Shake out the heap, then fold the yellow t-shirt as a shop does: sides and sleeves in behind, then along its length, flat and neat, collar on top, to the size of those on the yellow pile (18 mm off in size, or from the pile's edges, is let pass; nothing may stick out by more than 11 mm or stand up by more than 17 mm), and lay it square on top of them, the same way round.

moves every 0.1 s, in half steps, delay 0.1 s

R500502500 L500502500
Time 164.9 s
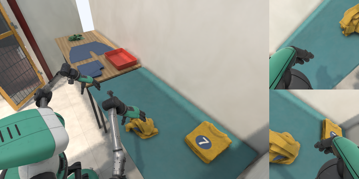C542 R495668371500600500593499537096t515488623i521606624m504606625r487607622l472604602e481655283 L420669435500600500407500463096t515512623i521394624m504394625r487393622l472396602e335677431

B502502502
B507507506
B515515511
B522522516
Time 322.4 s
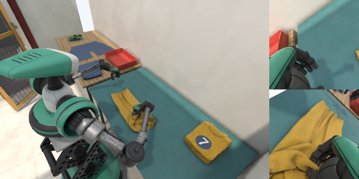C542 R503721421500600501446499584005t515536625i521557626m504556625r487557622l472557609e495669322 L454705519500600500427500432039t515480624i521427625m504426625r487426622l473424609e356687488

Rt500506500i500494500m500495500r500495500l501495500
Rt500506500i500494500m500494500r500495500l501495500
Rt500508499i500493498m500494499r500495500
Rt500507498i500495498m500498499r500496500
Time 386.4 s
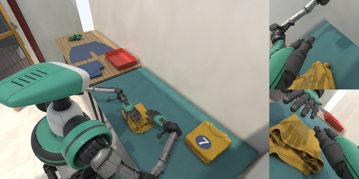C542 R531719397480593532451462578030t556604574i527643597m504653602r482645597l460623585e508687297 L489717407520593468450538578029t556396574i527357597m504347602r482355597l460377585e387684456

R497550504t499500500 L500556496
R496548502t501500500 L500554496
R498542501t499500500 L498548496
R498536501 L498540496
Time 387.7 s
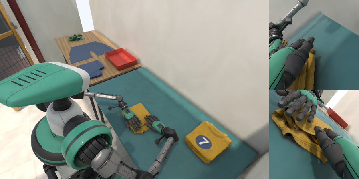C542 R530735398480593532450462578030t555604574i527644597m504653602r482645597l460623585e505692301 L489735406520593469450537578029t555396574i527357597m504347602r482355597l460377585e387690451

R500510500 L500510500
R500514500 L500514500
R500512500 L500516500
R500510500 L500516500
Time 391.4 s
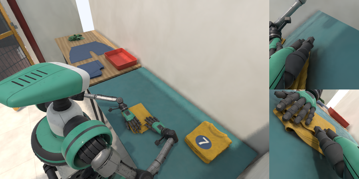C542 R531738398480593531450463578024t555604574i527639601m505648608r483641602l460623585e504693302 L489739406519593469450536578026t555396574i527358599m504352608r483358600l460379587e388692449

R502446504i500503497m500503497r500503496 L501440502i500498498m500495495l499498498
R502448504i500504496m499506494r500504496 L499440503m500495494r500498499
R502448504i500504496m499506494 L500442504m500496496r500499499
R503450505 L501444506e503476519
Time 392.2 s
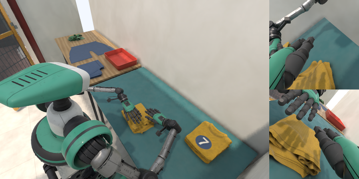C542 R531717400481594529450466579029t555604574i527643597m504653602r483645598l460623585e509688300 L489716408517594470449534579030t555396574i527356597m504346602r483355597l460377585e388683457

hold
R500500500
hold
hold
R497498508 L496498504503498501500
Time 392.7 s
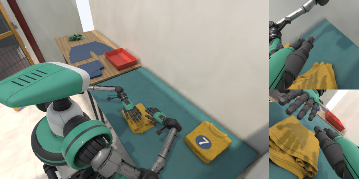C542 R531715400481594529450466579029t555604574i527643597m504653602r483645598l460623585e510687300 L489714408517594470449534579030t555396574i527356597m504346602r483355597l460377585e388682457

R496494515496500497500 L494492510505492502500
R494488523494498496500 L490488516507488505500
R492484529493498495500 L487486520508484507500
R491484531493498495500 L487484522510482506500
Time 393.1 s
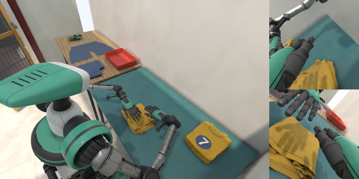C542 R530713404482595526448469580029t555604574i527643597m504653602r483645598l460623585e511686303 L487711411516596475443530577030t555396574i527356597m504346602r483355597l460377585e386680459

R493484530493496495500 L487482522512482505500
R495486525494498496500 L489486519509486504500
R496490518496498497500 L493492513506490504500
R497496508 L496496506
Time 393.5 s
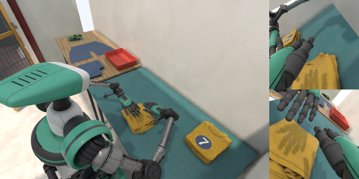C542 R529709410486597520446475580029t555604574i527643597m504653602r483645598l460623585e514685310 L485708416515598485432522570030t555396574i527356597m504346602r483355597l460377585e381675462

R499502503499500498500
hold
hold
Lm500498497
Lt511508504i499505505m500501500
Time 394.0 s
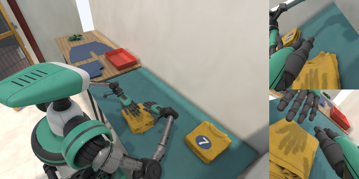C542 R529709410486597520446476580029t555604574i527643597m504653602r483645598l460623585e514684311 L485708417515598485432521570030t555396574i527356597m504346602r483355597l460377585e381675462

R499502498 Lt523533520i497514514m500510509r501505506l501501502
Lt514562538i495529523m500525519r502515514l503503504
Lt479584544i495529520m499532518r503522517l507509510
Lt441585530i497519512m499530513r503525515l510515514
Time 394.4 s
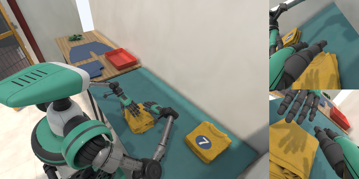C542 R529709410486597520446476580029t555604574i527643597m504653602r483645598l460623585e514684311 L485708417515598485432521570047t576426594i524371611m504357612r484361604l461378587e381675462

Lt450556512i499512506m500520507r502516509l508512510
Lt467528499m500514503r502515506
Lt487510498l502504503
Rt501500500
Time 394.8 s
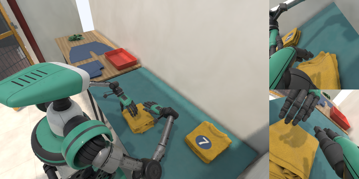C542 R529709410486597520446476580029t555604574i527643597m504653602r483645598l460623585e514684310 L485708417515598485432521570096t521508624i521393624m504390626r487387620l471393600e381675462

Rt511492504i499496505m500498502 Ll501502502
Rt523467520i497487513m500487511r501494506l501499501
Rt514438538i496473522m500474518r502484514l504495506
Rt479416544i496473519m500467516r504470520l507491510
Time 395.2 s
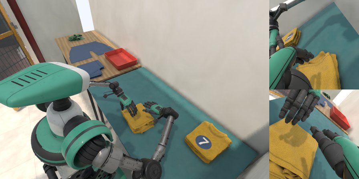C542 R529709410486597520446476580035t567594581i525638603m504649606r483644599l460623586e514684310 L485708417515598485432521570096t515512623i521394624m504394625r488393621l472396602e381675462

Rt441415530m500472512r504471516l509485514
Rt450445512i498487506m500480506r503481509l507489509
Rt468471499m500489503r501490504
Rt487490497l502496503
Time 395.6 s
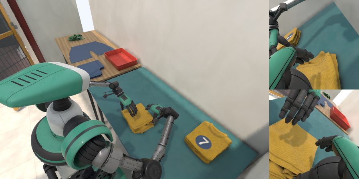C542 R529709410486597520446476580096t528498626i521611622m504612625r487611620l470609599e514684310 L485708417515598485432521570096t515512623i521394624m504394625r488393621l472396602e381675462

Ri500498501
Rt497506501i500491502m500495500r500496500l502495503 L498502501t500497501i500507501m500504500r500504500l500503502
R497502504t499512502i500485502m500490500r500491500l501492504 L497502504501494502500t500491501i500513501m500509500r500510500l501507504
R497502508t500514501i500486501m500489500r500489500l501492504 L496502506501490502500t500489501i500514501m500512500r500512500l501508504
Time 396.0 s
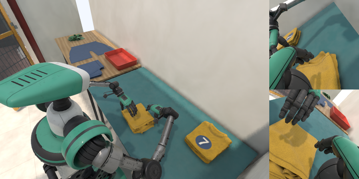C542 R529709410486597520446476580096t515489623i521604625m504606626r488606622l472604602e514684310 L484708417515598485432521570096t515512623i521397625m504395625r488394621l472396603e381675462

R496500511497498499500i500490500m500489500r500489500 L493502508502484504500t500488500i500512500m500512500r500512500l501509504
R494500514t500505500i500491500m500488500r500489500l500495502 L490502512502480504500t500489500i500511500m500512500r500512500l500509504
R491500518497498499500i500490500m500488500r500489500l500492503 L488502517502474504500t500488500i500511500m500512500r500512500l500508503
R490500521495498498500t500502498i500490500m500488500r500489500l500488503 L489500519501470506500t500487500i500509500m500512500r500512500l500510501
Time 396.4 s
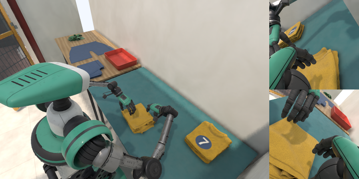C542 R528709413486597518445477580067t515504626i521585626m504589626r488589622l472594607e514684314 L483708419514598488422518560066t515495624i521416626m504412625r488412621l472409609e377673463

R490500521495498498500t500508499i500497499m500490499r500489500l500490502 L489500519501470506500t500489500i500505500m500506500r500505500l500511500
R492500520t500510500i500496500m500495500r500495500l500494500 L488502517503470505500t500497500i500503500m500505500r500505500l500503499
R492500520497498499500t500506500i500499500m499500500r500496500l500495500 L490502516503468505500t500497500m500503500r500503500l500503500
R490500521495498498500t500508500i500492500m500497500l500496500 L489502514503468505500t500496499i500504499
